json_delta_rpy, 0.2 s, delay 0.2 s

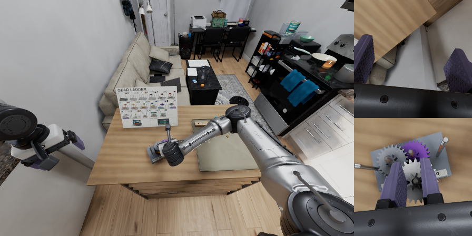R 498 -206 159, 67 -23 -71, -33 -94 0, 21. L 585 137 376, 0 0 -100, 0 100 0, 94. Base. Head -40 50. Camera 219 -49 751, 49 -41 -77, -64 -77 0

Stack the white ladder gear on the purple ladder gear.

{"right": {"position": {"x": 13.4, "y": -3.6, "z": 1.2}, "grip": 0.00}}
